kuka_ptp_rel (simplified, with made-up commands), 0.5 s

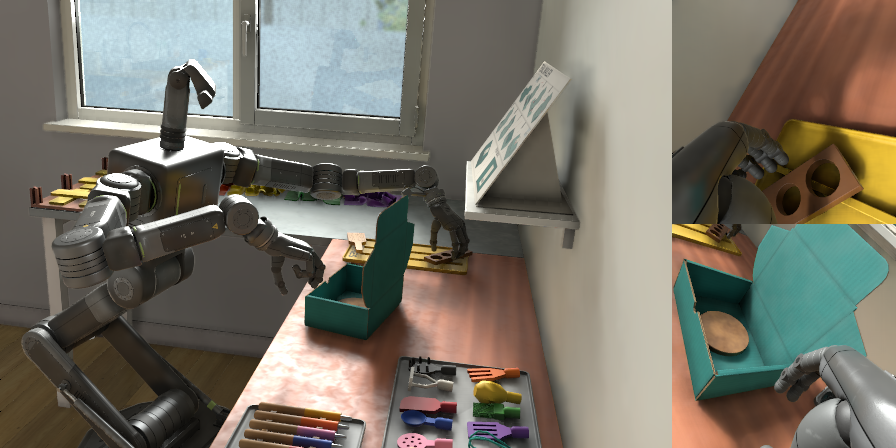R joints 88 64 -69 112 89 -56 2, 514 -201 136, 12 13 -98, 70 70 17, 50, tips 15 14 124, 24 79 125, 6 79 125, -10 40 66, -22 39 60. L joints 79 44 -44 41 81 -69 -41, 672 455 37, 2 -1 -100, -89 45 -2, 66, tips 15 -6 125, 21 -87 125, 4 -88 125, -13 -88 121, -28 -90 109. Torso joints 193. Base. Camera 1130 -1482 731, -37 88 -30, 92 40 4

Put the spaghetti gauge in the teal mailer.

R: PTP_REL {A1 0.00, A2 -0.06, A3 -0.01, A4 -0.07, A5 0.00, A6 -0.01, A7 -0.02}
R: GRIP(49.7)
L: PTP_REL {A1 -0.74, A2 -0.37, A3 0.26, A4 -0.65, A5 0.04, A6 0.74, A7 -0.71}
L: GRIP(60.8)
L: SET_thumb({thumb_x 0.0, thumb_y -4.8, thumb_z 0.0})
L: SET_index({index_x 0.0, index_y 5.2, index_z 0.0})
L: SET_middle({middle_x 0.0, middle_y 6.2, middle_z -0.2})
L: SET_ring({ring_x 0.0, ring_y 6.6, ring_z 0.0})
L: SET_little({little_x -0.2, little_y 4.9, little_z 0.4})
